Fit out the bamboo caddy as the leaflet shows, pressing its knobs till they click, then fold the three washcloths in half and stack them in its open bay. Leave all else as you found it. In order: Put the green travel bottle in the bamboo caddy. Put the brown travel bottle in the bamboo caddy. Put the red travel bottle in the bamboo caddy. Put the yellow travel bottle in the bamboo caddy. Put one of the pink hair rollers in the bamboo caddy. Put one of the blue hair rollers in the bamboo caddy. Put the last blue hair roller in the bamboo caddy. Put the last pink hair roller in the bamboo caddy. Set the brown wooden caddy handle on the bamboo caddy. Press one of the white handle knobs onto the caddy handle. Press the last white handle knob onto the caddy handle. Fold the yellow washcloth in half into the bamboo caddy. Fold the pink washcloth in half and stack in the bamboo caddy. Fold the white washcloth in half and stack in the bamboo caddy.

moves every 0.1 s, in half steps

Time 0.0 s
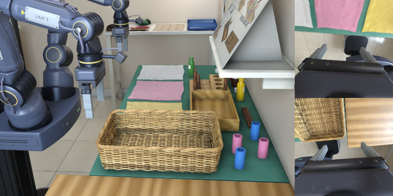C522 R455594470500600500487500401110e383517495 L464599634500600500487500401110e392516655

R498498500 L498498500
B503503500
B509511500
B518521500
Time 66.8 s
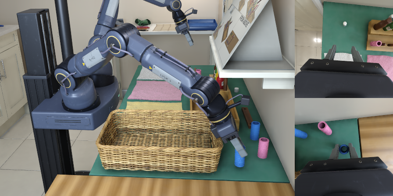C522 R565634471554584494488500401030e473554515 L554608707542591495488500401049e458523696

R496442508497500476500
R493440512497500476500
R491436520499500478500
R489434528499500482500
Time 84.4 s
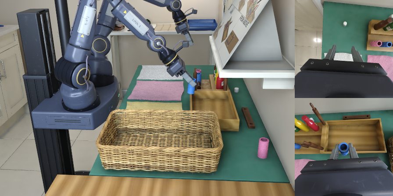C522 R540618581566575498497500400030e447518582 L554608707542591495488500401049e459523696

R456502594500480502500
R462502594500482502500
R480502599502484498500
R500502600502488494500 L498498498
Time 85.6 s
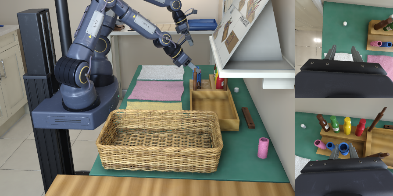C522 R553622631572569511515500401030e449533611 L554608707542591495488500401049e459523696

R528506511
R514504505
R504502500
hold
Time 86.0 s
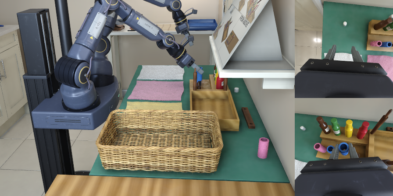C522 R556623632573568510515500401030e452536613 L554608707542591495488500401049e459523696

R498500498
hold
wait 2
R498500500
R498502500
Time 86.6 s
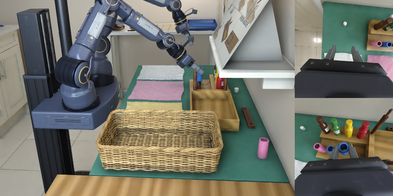C522 R556624632573568510515500401030e453536613 L554608707542591495488500401049e459523696

R498508498
R496514498
R496516498
R498518498
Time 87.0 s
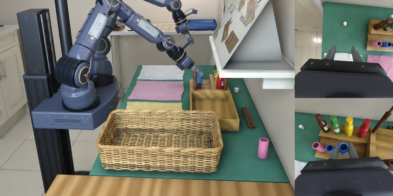C522 R556627632573568510515499401030e453537614 L554608707542591495488500401049e459523696

R498520498
R498522498
R496524498
R498524498
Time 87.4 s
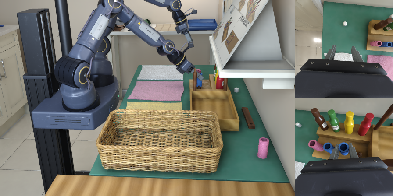C522 R556632632573568510515500401030e455540616 L554608707542591495488500401049e459523696

R498520498
R498516498
hold
hold
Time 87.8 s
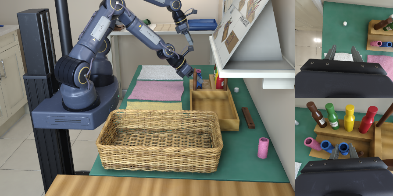C522 R556635632573568510515500401030e456542617 L554608707542591495488500401049e459523696

hold
R498498500500500500514
hold
hold
hold
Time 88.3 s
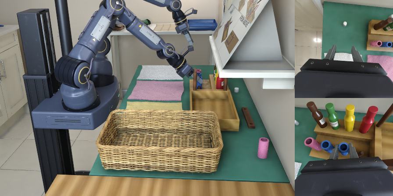C522 R556635632572568510515500401037e456542617 L554608707542591495488500401049e459523696

hold
hold
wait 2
R490490498
R480480495
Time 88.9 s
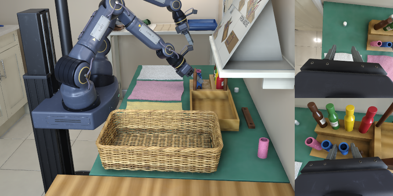C522 R555634632572568510515500401044e456542617 L554608707542591495488500401049e459523696

R466470492
R457464486500502502500
R447458470500504506500
R440458453500508508500
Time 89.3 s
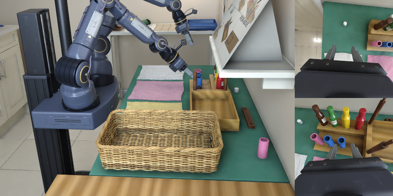C522 R545626627571570509513500401044e448534614 L554608707542591495488500401049e459523696

R441462435500510510500
R449470424500512510500
R464478408500514510500
R475486397500514508500
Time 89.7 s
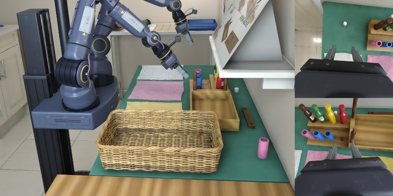C522 R536620610566575503504500400044e440524604 L554608707542591495488500401049e459523696

R481490393500514506500
R485492395500516506500
R503494398498520502500
R524496405498524496500
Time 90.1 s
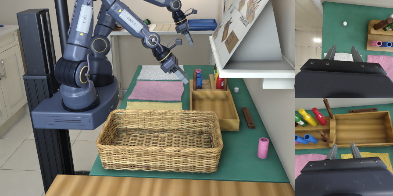C522 R535619589564576494491500400044e440520594 L554608707542591495488500401049e459523696

R542498410496526492500
R552500410496528490500
R556500410496528490500
R556500410496530490500
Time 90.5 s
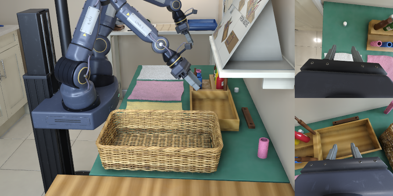C522 R546619570567572479471499404044e449524596 L554608707542591495488500401049e459523696

R554500412497530488500
R554500412497528488500
R552502412498528490500
R548506414498528492500
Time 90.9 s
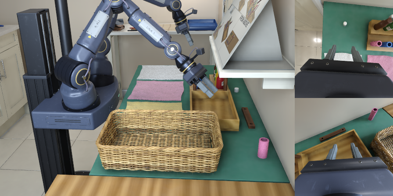C522 R558620551565566463451500413044e462533599 L554608707542591495488500401049e459523696

R546512420496526494500
R543514424496524496500
R544516422498524496500
R542516422498524496500
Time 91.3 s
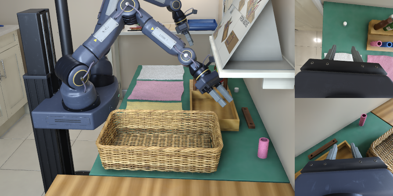C522 R568624534559564451436500423044e475544600 L554608707542591495488500401049e459523696

R542516420498524498500
R542516422498524498500
R538516422498524498500
R531518423498522498500
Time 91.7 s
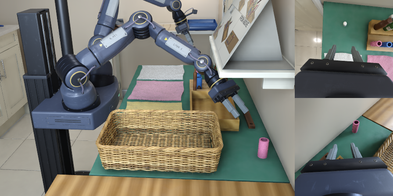C522 R577628518550562440423500436044e487558595 L554608707542591495488500401049e459523696

R521518423500520498500
R511518424502516500503
R507516422502516502500
R507516426502514500500
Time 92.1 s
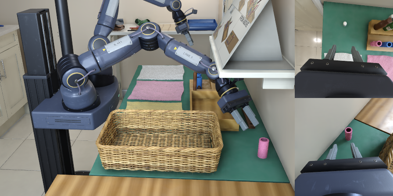C522 R580632501541563434415500447044e495568585 L554608707542591495488500401049e458523696

R507512442502512500500
R504508460502508500500
R501504480502504500500
R498502490
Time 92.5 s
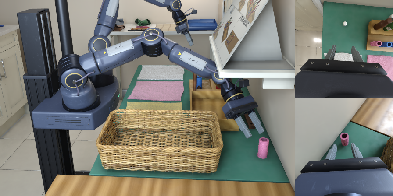C522 R581634494537564433413500452047e498572577 L554608707542591495488500401049e458523696

R498500496
hold
R498498498
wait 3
R500500494
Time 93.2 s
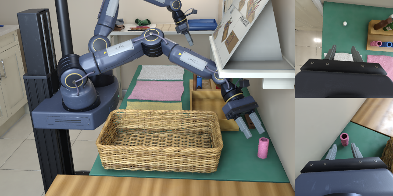C522 R581634493537564433413500451047e498573577 L554608707542591495488500401049e458523696

R503504488
R505508480502500502500
R507508476
R509508474504500502500
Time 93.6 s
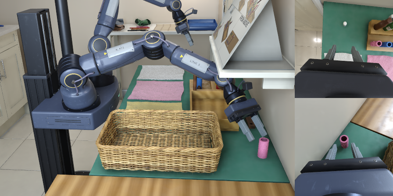C522 R582635490537565434413500452047e500574573 L554608707542591495488500401049e458523696

R511510476
R509508474502500500500
R507508476502500500500
R507506480504500502500
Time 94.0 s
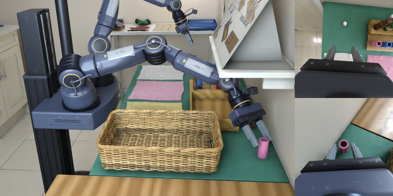C522 R585637485536567435412500452047e501578565 L554608707542591495488500401049e458523696

R505506486
hold
hold
hold
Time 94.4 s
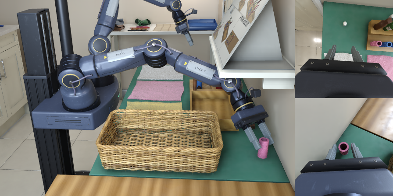C522 R586638483535568436412500452047e501579562 L554608707542591495488500401049e458523696

hold
R498498498500500500496
hold
hold
hold
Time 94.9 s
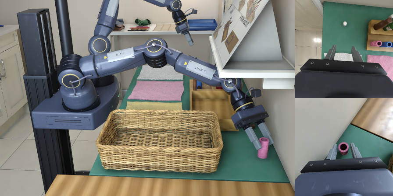C522 R586638483535568436412500452043e501579562 L554608707542591495488500401049e458523696

R498498500500500498496
hold
R498498500500500500496
hold
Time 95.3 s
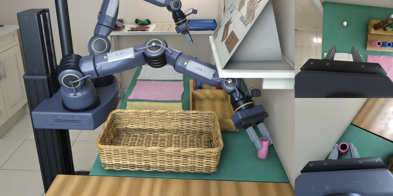C522 R586638483535568436412500452035e501579562 L554608707542591495488500401049e458523696

R496498500500500500496
hold
R498498500500500500496
hold
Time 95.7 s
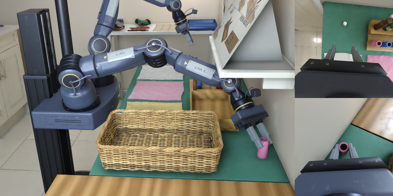C522 R586638483535568436413500452030e501579562 L554608707542591495488500401049e458523696

R498500498500500500496
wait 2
R496492502498500498500
R494484508496500498506
R491474524494496496500
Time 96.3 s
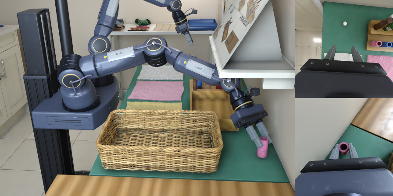C522 R585637484536567435413500452029e501578564 L554608707542591495488500401049e458523696

R488470538494494496500
R486466549492490496500
R486468555492488496500
R485468563494484496500
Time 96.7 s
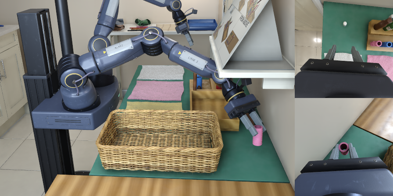C522 R583630494543562434416500445029e498570577 L554608707542591495488500401049e458523696

R485470565494480496500
R483470569496476496500
R481470573496472498500
R477474575498470500500
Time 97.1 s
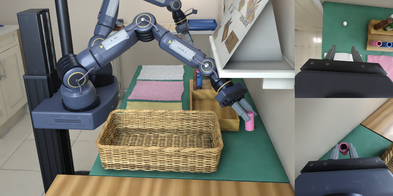C522 R580624509556558441427500432029e490557586 L554608707542591495488500401049e459523696

R473476577500470500500
R463480576502470502500
R455484576504468506500
R449486576506470508500
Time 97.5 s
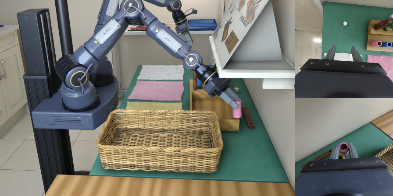C522 R573620526567560456445499417029e478540586 L554608707542591495488500401049e459523696

R447488578508472510500
R442492582506472510500
R440496585505472512500
R438498587505472514500
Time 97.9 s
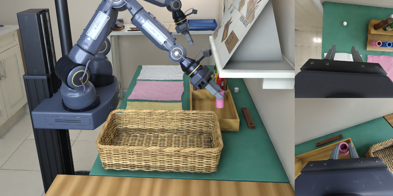C522 R561618544570566473464499407029e465527581 L554608707542591495488500401049e459523696

R438500587505472514500
R440500587503474512500
R442500588504476510500
R444500592504482508500
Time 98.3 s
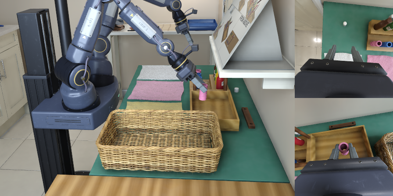C522 R547618566567574490485500401029e451520580 L554608707542591495488500401049e459523696

R446500592502486506500
R450500590500488502500
R452502592500488502500
R454502592500490502500
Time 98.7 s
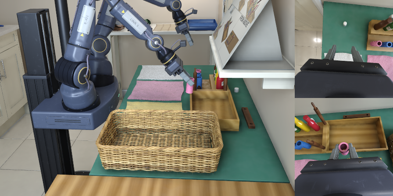C522 R538619583566575495493500400029e444519589 L554608707542591495488500401049e459523696

R458502592500492500500
R474502589500502496500
R494502586500510494500
R508504586500516494500
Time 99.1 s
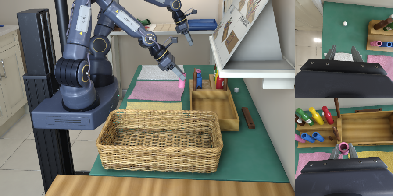C522 R533619603567574494492500400029e434524606 L554608707542591495488500401049e459523696

R517504579500518494500
R531504561500514492500
R548504542500510492500
R561506519498506494500
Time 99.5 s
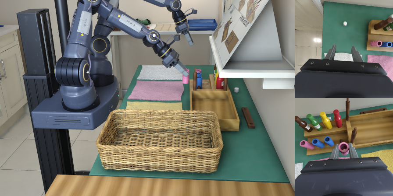C522 R540621617570570486481500402029e432538624 L554608707542591495488500401049e459523696

R568506505498502494500
R560508497
R542508496500500496500
R524506495
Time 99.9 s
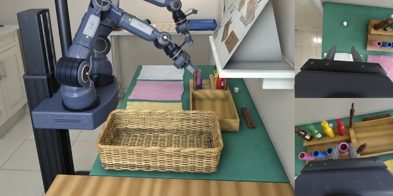C522 R553623617572568485480500402029e442544626 L554608707542591495488500401049e459523696

R510504496
R504500498
R500498498
R500498498
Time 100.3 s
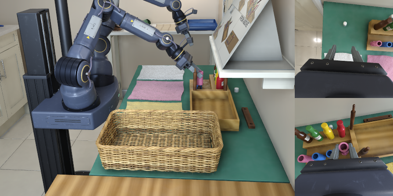C522 R555623617572568485480500402029e444544626 L554608707542591495488500401049e459523696

hold
hold
hold
R496502498
R496504498
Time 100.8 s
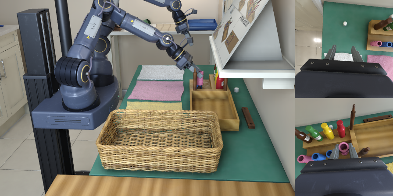C522 R555624617572568485480500402029e444545626 L554608707542591495488500401049e459523696

R498508498
R498512498
R498518498
R498520498
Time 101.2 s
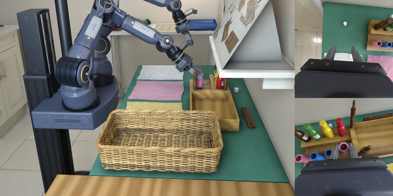C522 R555626617572568485480500402029e445546627 L554608707542591495488500401049e459523696

R498520498
R498522498
R498524498
R498526498
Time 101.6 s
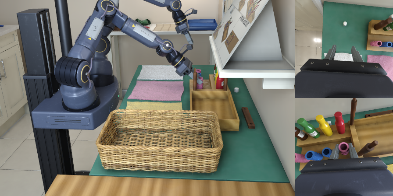C522 R555632617572568485480500402029e447549628 L554608707542591495488500401049e459523696

R498522498
R498516498
hold
hold
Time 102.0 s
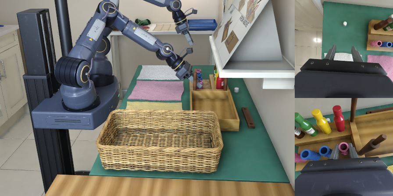C522 R555635617572568485480500402029e448551629 L554608707542591495488500401049e459523696

R500500498500500500511
hold
hold
hold
hold
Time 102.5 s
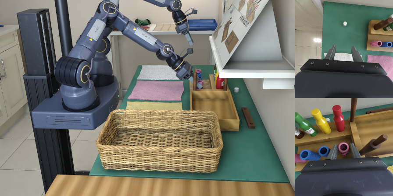C522 R555635617572568485480500402040e448551629 L554608707542591495488500401049e459523696

hold
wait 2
R490492500
R482484501
R472474503
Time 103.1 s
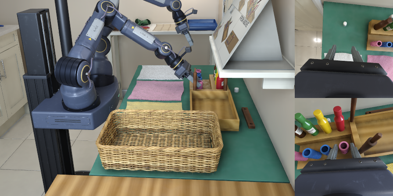C522 R552633617572568485480500402040e446550629 L554608707542591495488500401049e459523696

R464468504
R456460506500498504500
R448456504502494506500
R438452497503490512500
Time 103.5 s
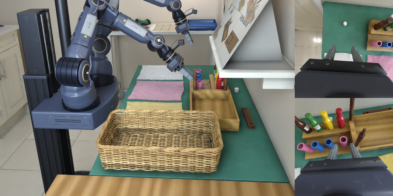C522 R543625618570570488483500402040e437542627 L554608707542591495488500401049e459523696

R430452489503490516500
R434458463503492518500
R445468435501496520500
R450472414501498524500
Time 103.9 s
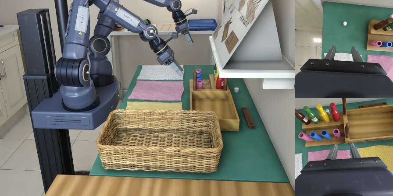C522 R530617609560580493488500401040e431526610 L554608707542591495488500401049e459523696

R452476408503500524500
R450476402503502524500
R452476402503500524503
R454478404501500522500
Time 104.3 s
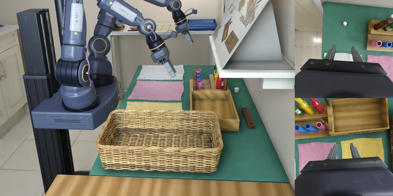C522 R519612589545589495488501401040e429516588 L554608707542591495488500401049e459523696

R456482400501502522507
R456486398501502520500
R460488398501500520512
R461488396501500520500
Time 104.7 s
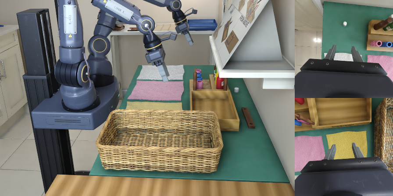C522 R510609568531595496488500401052e426512569 L554608707542591495488500401049e459523696

R461488396501502520505
R460488398501502518500e491502442
R461488396501500520505e492504448
R460488398501500520500e496506456
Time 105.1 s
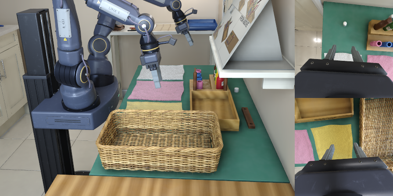C522 R502607546518598498488500401062e423512554 L554608707542591495488500401049e459523696

R461488396501502520505e502506464
R460488398501500518500e507504476
R462488402501500518503
R468490418501500516500
